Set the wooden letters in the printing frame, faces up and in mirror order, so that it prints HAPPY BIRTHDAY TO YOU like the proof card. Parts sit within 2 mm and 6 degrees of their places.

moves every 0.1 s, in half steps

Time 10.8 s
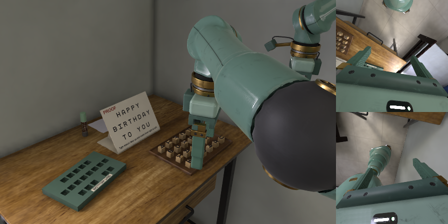C527 R588585434500600500531500595110e650496448 L520587375500600500470500405110e531532303

hold
B501500498
B503501492
R500500500 L500500500 B505503485
B508504477
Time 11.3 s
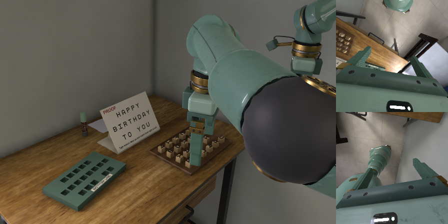C527 R589585435500600500534500594110e652496447 L520587379500600500467500406110e529532306

B510504469
B513505462
B516507455
B518508448
B520508442
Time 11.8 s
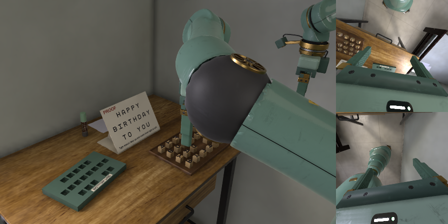C527 R596585440500600499549500587110e660496442 L519587396500600500452500412110e517532321

B522508436
B523509432
B525510428
B527510423
B528510420
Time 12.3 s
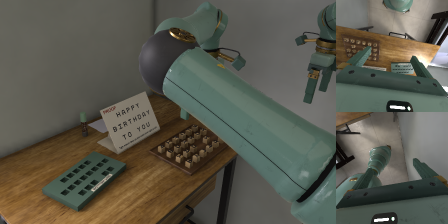C527 R610585445500600499571500571110e671496431 L523587423500600500430500429110e502532351

B528511419
B529511417
B529511416
B529511416
B529511417
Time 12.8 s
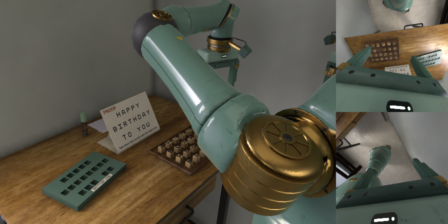C527 R627585446500600499589500545110e681496414 L537587452500600500411500454110e495532390

B529511418
B528510421
B526510424
B525510428
B524509432
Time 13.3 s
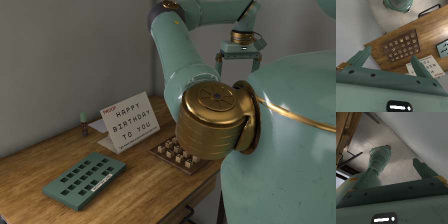C527 R642585443500600499598500518110e684496396 L558587474500600500402500481110e499532427

B522509437
B520508442
B518507448
L500498498 B515506455
B512506462
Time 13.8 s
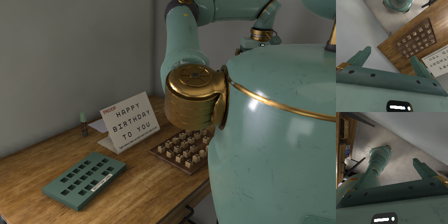C527 R651585438500600499600500498110e683496383 L575587485500600500400500501110e509532451

B510505469
B508503477
B506502485
B503501493
hold
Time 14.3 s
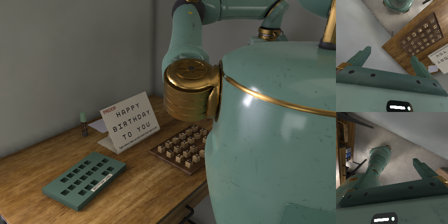C527 R654585436500600499600500492110e682496378 L581587488500600500400500507110e514532460

hold
hold
hold
hold
L491510502500496500500
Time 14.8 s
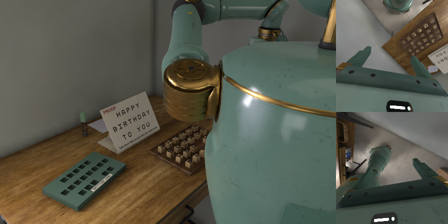C527 R654585436500600499600500492110e682496378 L581587488500600500400500507110e514532460

L477522504500490500500
L449540508500480500500
L428556514500472500500
L413570517500466500500
L409580518500462500500
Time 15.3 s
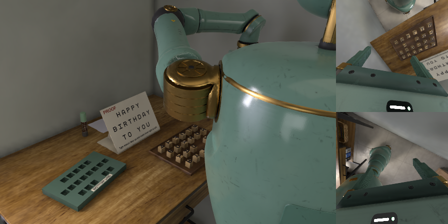C527 R654585436500600499600500492110e683496378 L564601491500600500401500483110e500539461

L407586518500460500500
L407590518500462500500
L407588518500462500500
L411584517500462500500
L422574515500468500500
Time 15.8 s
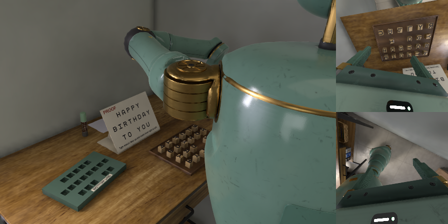C527 R654585436500600499600500492110e683496378 L539625496501600499414500449110e481553458

L436562514502474502500
L462544509502484502500
L483528503500492500500
L494514499
L498504500
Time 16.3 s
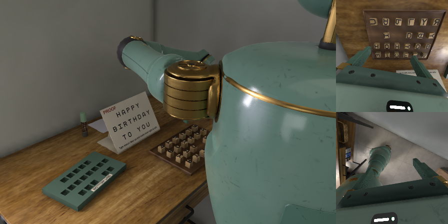C527 R654585436500600499600500492110e682496378 L532634498500600500420500440110e476559455

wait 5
L502498498
hold
L500498500
hold
hold
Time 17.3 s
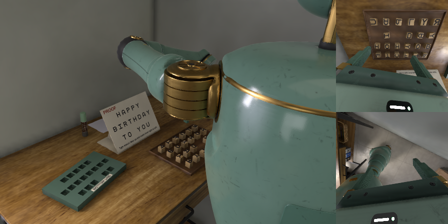C527 R654585436500600499600500492110e682496378 L532634498500600500420500440110e476559455

L498498498500492500460
L498498498500480500460
L496500497500458500460
L493500496502436500460
L491500496502424500500
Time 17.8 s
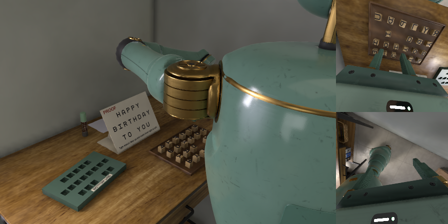C527 R654585436500600499600500492110e682496378 L531634497500600500441500419032e475560455

L493500495500418500500e487520491
L493500495500416500500
L491504494500416500500
L491510496500418500500
L493520496500418500500
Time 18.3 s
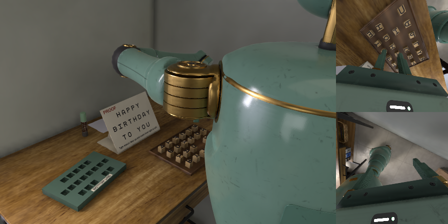C527 R654585436500600499600500492110e682496378 L529635496500600500515500401031e473565453

L493528495500416500500
L491534494500418500500
L493536496502428500500
L495538497502442500500
L496538497500464498500
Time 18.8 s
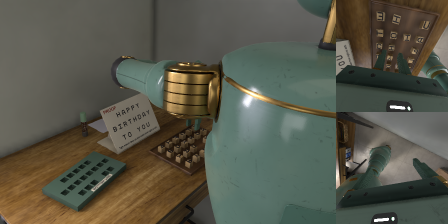C527 R654585436500600499600500492110e682496378 L527644495499600500575500434031e472573451

L498536498500484500500
L500528500
L500518500
hold
hold
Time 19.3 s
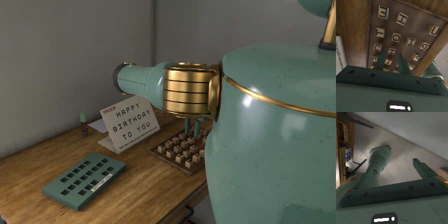C527 R654585436500600499600500492110e682496378 L527651495499600500579500439031e473577450

hold
L500514502500502498500
L500528502500504498500
L498530500
L500522500
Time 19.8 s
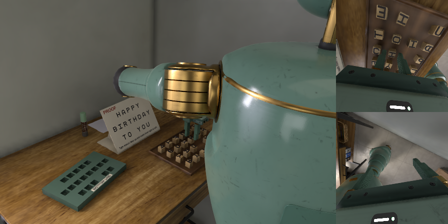C527 R654585436500600499600500492110e682496378 L526655495500600500578500438031e474579450

L500512500
L500504500502500500469
hold
L498498500500500500500
hold
